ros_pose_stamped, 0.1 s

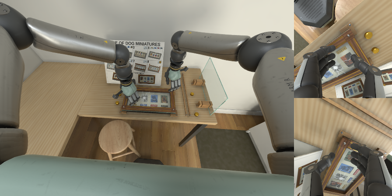R 636 -116 85, -1 0 -100, -87 -49 1, 40, tips 0 -30 145, 23 28 146, 0 28 146, -23 28 146. L 507 136 87, 0 0 -100, 63 78 0, 40, tips 0 29 145, 23 -28 147, 0 -28 146, -23 -28 147. Base. Head 4 54. Camera 129 6 644, 58 4 -82, 7 -100 0
right_pose: {position: {x: 0.6357, y: -0.1159, z: 0.0852}, orientation: {x: 0.864, y: -0.504, z: -0.006, w: 0.004}}
right_gripper: {position: 0.0405}
right_thumb: {thumb_x: 0.0000, thumb_y: -0.0299, thumb_z: 0.1448}
right_index: {index_x: 0.0230, index_y: 0.0278, index_z: 0.1462}
right_middle: {middle_x: 0.0000, middle_y: 0.0283, middle_z: 0.1463}
right_ring: {ring_x: -0.0230, ring_y: 0.0276, ring_z: 0.1464}
left_pose: {position: {x: 0.5074, y: 0.1360, z: 0.0866}, orientation: {x: 0.335, y: 0.942, z: 0.000, w: 0.001}}
left_gripper: {position: 0.0397}
left_thumb: {thumb_x: 0.0000, thumb_y: 0.0294, thumb_z: 0.1449}
left_index: {index_x: 0.0230, index_y: -0.0278, index_z: 0.1467}
left_middle: {middle_x: 0.0000, middle_y: -0.0280, middle_z: 0.1463}
left_ring: {ring_x: -0.0230, ring_y: -0.0277, ring_z: 0.1465}
base: {forward: 0.0000, left: 0.0000, turn_left: 0.000}
head: {pan: 0.070, tilt: 0.951}

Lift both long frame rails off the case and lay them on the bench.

right_pose: {position: {x: 0.6374, y: -0.0858, z: 0.0851}, orientation: {x: 0.788, y: -0.616, z: -0.008, w: 0.001}}
right_gripper: {position: 0.0399}
right_thumb: {thumb_x: 0.0000, thumb_y: -0.0302, thumb_z: 0.1450}
right_index: {index_x: 0.0230, index_y: 0.0281, index_z: 0.1462}
right_middle: {middle_x: 0.0000, middle_y: 0.0288, middle_z: 0.1462}
right_ring: {ring_x: -0.0230, ring_y: 0.0279, ring_z: 0.1465}
left_pose: {position: {x: 0.4920, y: 0.1173, z: 0.0866}, orientation: {x: 0.531, y: 0.847, z: -0.001, w: 0.001}}
left_gripper: {position: 0.0401}
left_thumb: {thumb_x: 0.0000, thumb_y: 0.0295, thumb_z: 0.1449}
left_index: {index_x: 0.0230, index_y: -0.0279, index_z: 0.1467}
left_middle: {middle_x: 0.0000, middle_y: -0.0288, middle_z: 0.1467}
left_ring: {ring_x: -0.0230, ring_y: -0.0280, ring_z: 0.1466}
base: {forward: 0.0001, left: -0.0001, turn_left: 0.000}
head: {pan: 0.068, tilt: 0.950}
